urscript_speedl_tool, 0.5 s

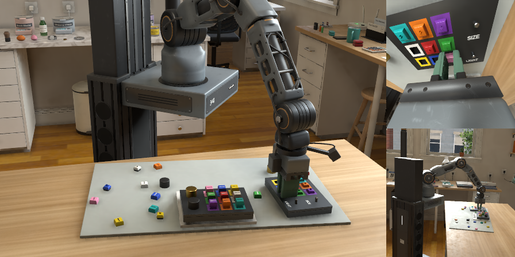R 230 549 950, 0 100 0, 19 0 -98, 14. Base. Camera 1392, 0 38 92, 100 -1 0

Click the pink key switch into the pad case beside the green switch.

speedl(in_tool([0.000, 0.000, -0.028, 0.00, 0.00, -0.01]), a=5)
rq_move(254)
set_base([0.000, 0.000, 0.000])
